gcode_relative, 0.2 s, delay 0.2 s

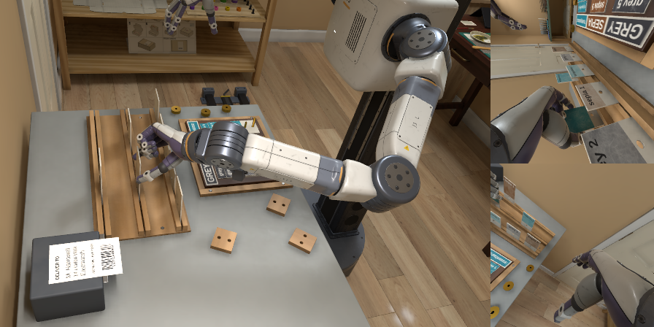R 520 -115 192, 0 0 -100, 100 0 0, 96, tips 15 -12 123, 21 106 124, 4 106 125, -13 107 122, -28 104 102. L 702 261 79, 77 -2 -64, 2 100 0, 34, tips 15 -12 125, 14 -78 126, 6 -44 74, -10 -40 66, -21 -39 59. Camera 799 936 731, -33 -67 -67, -94 29 17

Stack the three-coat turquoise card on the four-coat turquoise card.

T2 G91 G1 X0.0 Y0.0 Z6.8 A0.0 B0.0 C0.0 S18.5
T2 M100 (thumb) 0.5 -1.0 -0.1
T2 M100 (index) 0.2 1.4 -0.1
T2 M100 (middle) 0.0 -0.1 -2.8
T2 M100 (ring) 0.0 0.1 -2.8
T2 M100 (little) 0.9 0.0 -1.5
